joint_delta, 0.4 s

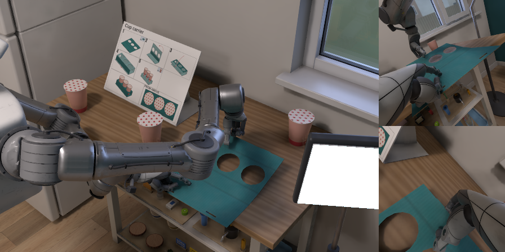R joints 66 40 -64 71 68 -66 22, 778 -209 46, -25 -10 -96, 89 36 -28, 19, tips 16 26 122, 17 75 123, 7 47 80, -11 43 71. L joints 49 7 -90 101 -9 -84 102, 489 -205 -18, 25 -24 -94, -94 16 -29, 0, tips 27 -85 102, 32 -125 128, 5 -44 70, -11 -41 63. Torso joints 691. Base. Camera -255 -1077 1108, 56 58 -59, 72 -70 0

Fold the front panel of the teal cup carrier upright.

R502565525622499459555499t500500500i500500501m500500500r500500500 L500498495483521509504500t500500500i495522507m500500499r500500500 T498 B500500500
